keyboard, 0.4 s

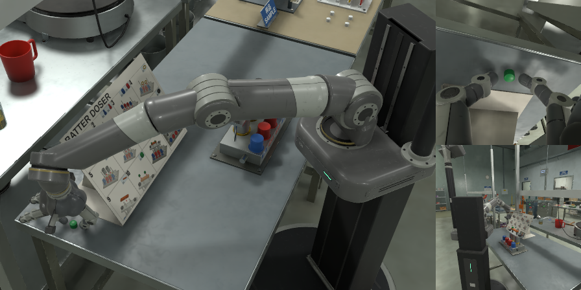R -353 1172 921, 0 97 22, -98 -5 21, 34, tips 0 -29 175, 30 125 157, 0 28 178, -30 122 159. Base. Camera 2017, 2 69 72, 100 -3 0

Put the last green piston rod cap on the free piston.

> a1 f1 w1 x11 thumb 0 5 -1 middle 0 -7 0 ring 0 -1 2
